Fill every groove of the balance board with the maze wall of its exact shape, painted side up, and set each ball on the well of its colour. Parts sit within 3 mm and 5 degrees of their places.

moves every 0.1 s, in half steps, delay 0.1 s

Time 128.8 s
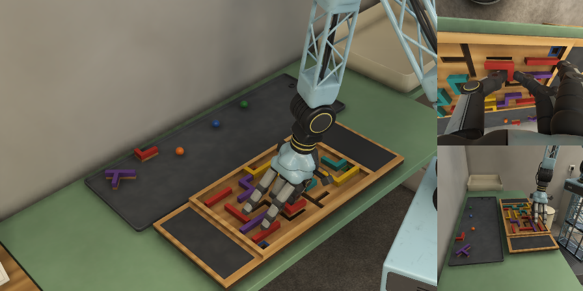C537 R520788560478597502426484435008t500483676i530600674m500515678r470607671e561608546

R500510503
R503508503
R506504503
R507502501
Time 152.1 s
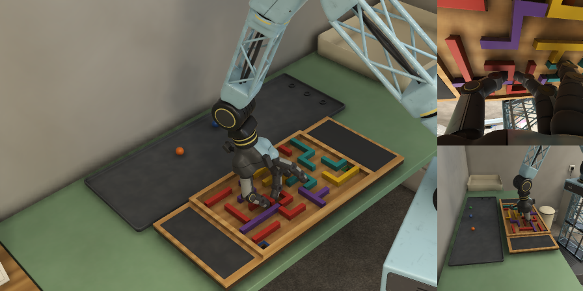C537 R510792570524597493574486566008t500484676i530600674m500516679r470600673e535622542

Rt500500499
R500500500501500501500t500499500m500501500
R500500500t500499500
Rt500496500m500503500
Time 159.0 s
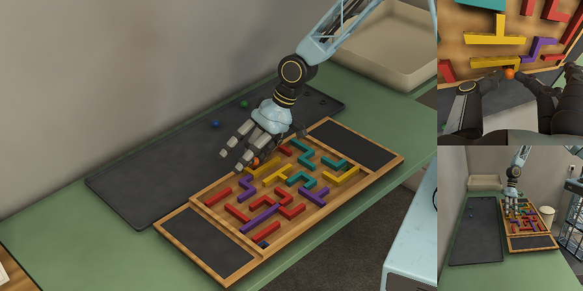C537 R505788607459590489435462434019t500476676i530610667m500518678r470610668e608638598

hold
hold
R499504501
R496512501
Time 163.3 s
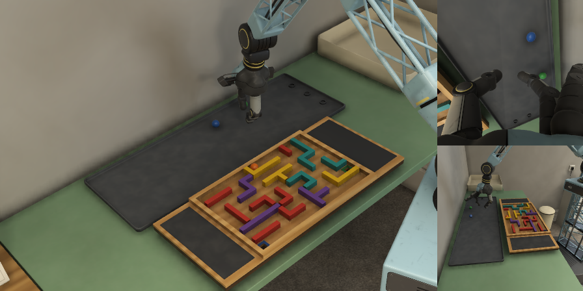C537 R500787664486598516478481596031t500471676i530621660m500526678r470624657e551638579

R494500581494582511500
R495500582496582513500i500503498
R494502581497580514500
R495506576500578514500
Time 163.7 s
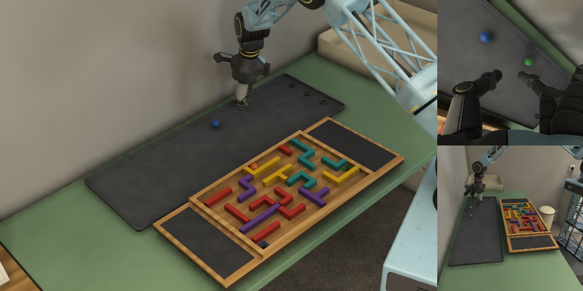C537 R499787681489598518538487592031t500471676i530626656m500526678r470624657e542648581

R495514565503566511500
R498524548503550508500
R498530531503534506500
R500526517503518503500
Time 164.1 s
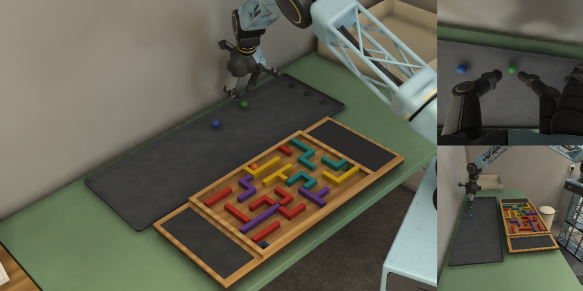C537 R498791693490597523574492567031t500471676i530624658m500526678r470624657e535660584

R499514504
R501506501
hold
hold
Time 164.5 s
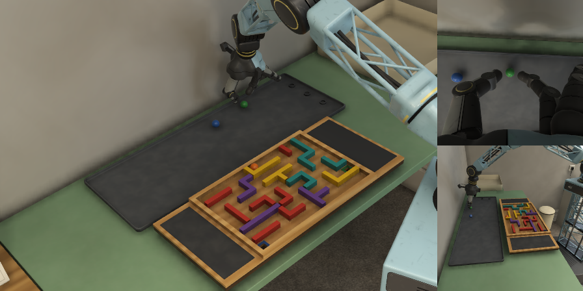C537 R498793694491597524577492563031t500471676i530624658m500526678r470624657e534664585

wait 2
R504512499
R507524498
R507532498
R503530500t500502500i500501499m500498500
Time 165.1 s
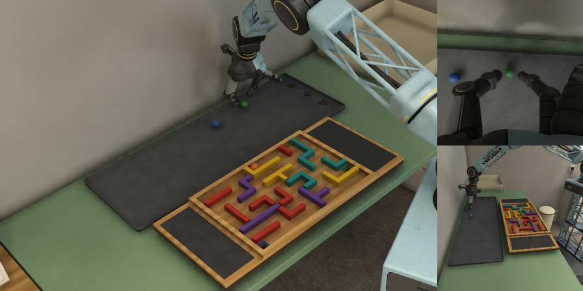C537 R499796694491597524577491563031t500471676i530624658m500526678r470624657e534665585

R501524499t500505500m500494500
R500516500
Rt500505500m500494500
Rt500505500m500494500
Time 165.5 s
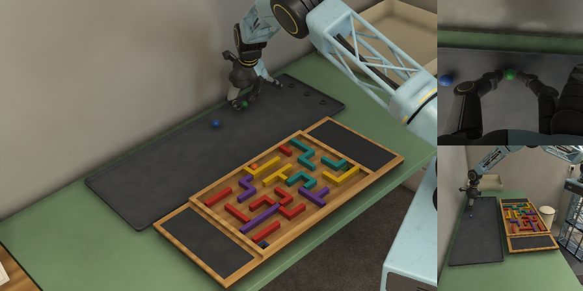C537 R499801694491597524577491563024t500475676i530623658m500522678r470624657e534668587

Rt500505500m500494500
Rt500502499i500500499m500495498r500498501
Ri500498502m500495497r500494505
Ri500497503r500493506
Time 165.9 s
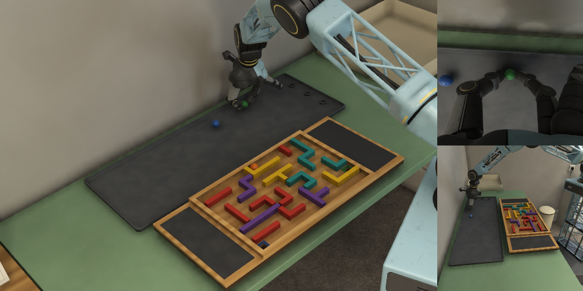C537 R499801694491597524577491563019t500477676i530622659m500519679r470624658e534668587

R500498497i500498502
R508486489i500498502r500493505
R518470476500500497500
R533444454500500494500t500503499i500498501r500495504
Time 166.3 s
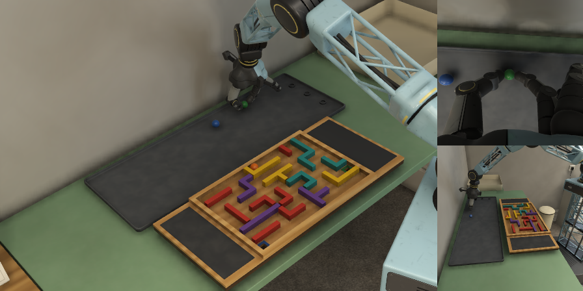C537 R500800693491597524577491563019t500476676i530619662m500519678r470616664e534666586

R546430430498502493500
R564438409497502492500i500498501r500498502
R574460396497502489500i500495503r500499500
R578482391496502487500
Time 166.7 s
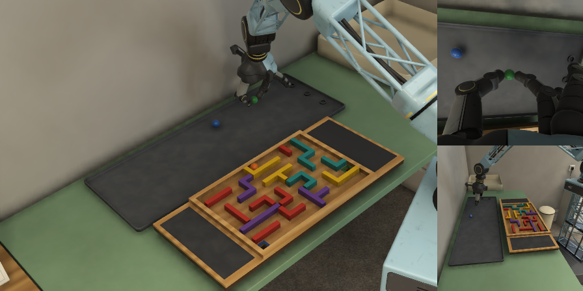C537 R509788680495597524577489563019t500476676i530616664m500519678r470612667e535649576

R576494390496502487500
R578498391497500486500i500498502m500497499r500499500
R578500391497500486500
R578500391496502487500
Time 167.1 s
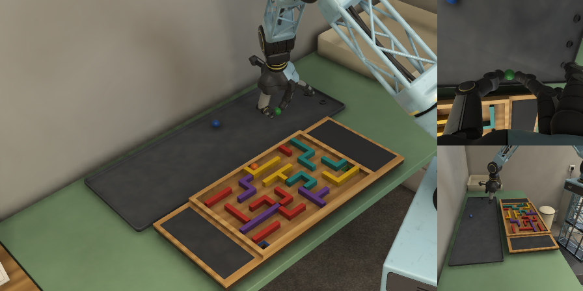C537 R525786658502597523576483562019t500476676i530612667m500519678r470611667e537635563

R579500390497502489500
R579500390497502489500
R579500390497502486500
R578502391497502486500
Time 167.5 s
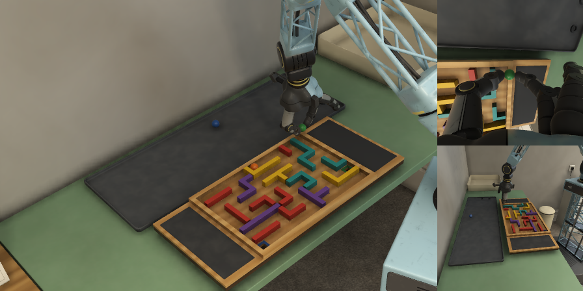C537 R541786635509597522575479562019t500476676i530611668m500519678r470610668e538625552

R576502393496500487500
R575500394496500487500
R569500403497500489500
R553500423498502490500
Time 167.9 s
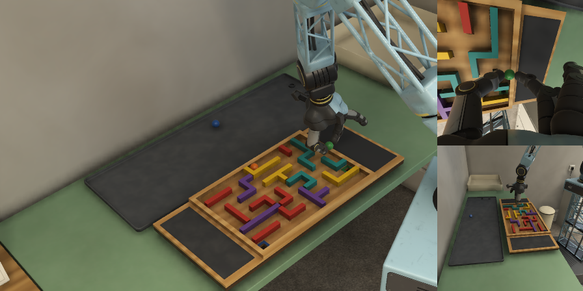C537 R557786613517596520574474562019t500476676i530611668m500519678r470610668e539619541

R539502446498502493500
R524506470
R510510487
hold
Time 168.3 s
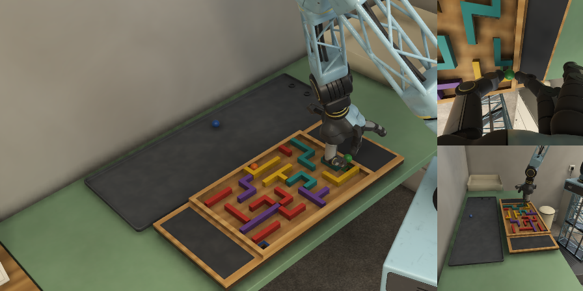C537 R565786601522596520573471562019t500476676i530611668m500519678r470610668e538617536

R500502500499500499500
hold
hold
hold
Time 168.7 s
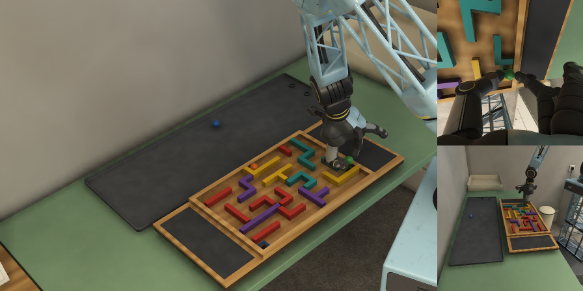C537 R566787600522596519573471562019t500476676i530611668m500519678r470610668e537618536

R499508501
R499514501
R499518501
R500516500
R501514499
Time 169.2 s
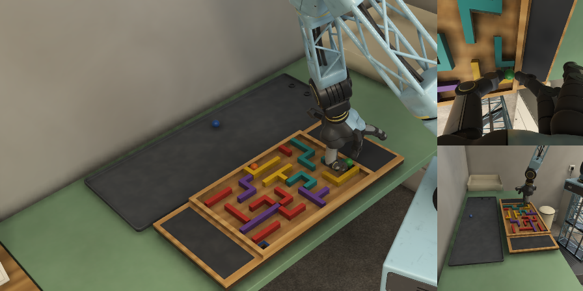C537 R565790601523596519573471562019t500476676i530611668m500519678r470610668e536619538

R500508500t500502499m500497499
R500504500t500501500m500499500
Rt500499500m500501500
hold
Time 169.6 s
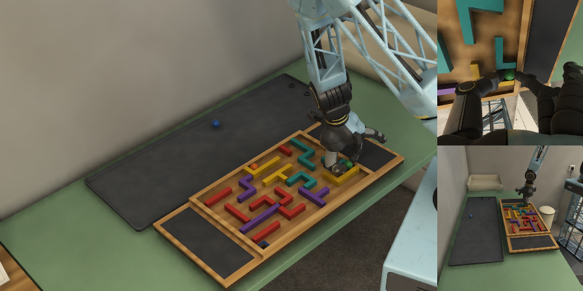C537 R565792601522596519573471562020t500476676i530611668m500519678r470610668e536621540

Rt500499500m500501500
Rt500498500m500501500
Rm500501500
Ri500502499m500502500r500502499
